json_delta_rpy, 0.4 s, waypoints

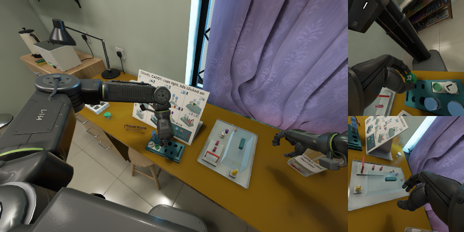R 419 -300 964, -1 0 -100, 88 47 -1, 31, tips 12 18 104, 20 61 105, 6 61 105, -8 34 55, -18 32 50. L 389 135 885, 1 0 -100, 91 42 1, 23, tips 14 -22 104, 21 -58 106, 5 -56 105, -9 -36 47, -18 -35 42. Base. Head 14 49. Camera 129 19 1370, 64 16 -75, 25 -97 0

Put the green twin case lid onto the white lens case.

{"right": {"position": {"x": -0.3, "y": -0.5, "z": -0.1}, "rotation": {"roll": 0.0, "pitch": -0.7, "yaw": 0.5}, "grip": 0.37, "thumb": {"thumb_x": -0.2, "thumb_y": -0.5, "thumb_z": 0.0}, "middle": {"middle_x": 0.0, "middle_y": 0.1, "middle_z": 0.0}, "ring": {"ring_x": 0.0, "ring_y": -0.1, "ring_z": 0.0}, "little": {"little_x": 0.7, "little_y": 0.4, "little_z": -0.7}}, "left": {"position": {"x": 8.7, "y": 40.0, "z": -17.8}, "rotation": {"roll": 0.8, "pitch": 0.7, "yaw": -13.5}, "grip": 0.10, "thumb": {"thumb_x": 1.8, "thumb_y": -19.1, "thumb_z": -6.1}, "index": {"index_x": -2.4, "index_y": 11.8, "index_z": -3.1}, "middle": {"middle_x": -0.2, "middle_y": 8.5, "middle_z": -3.0}, "ring": {"ring_x": 0.2, "ring_y": 1.1, "ring_z": 1.1}, "little": {"little_x": 0.3, "little_y": 0.0, "little_z": 0.0}}, "base": {"forward": 0.0, "left": 0.4, "turn_left": 0.1}, "head": {"pan": -0.2, "tilt": 0.0}}
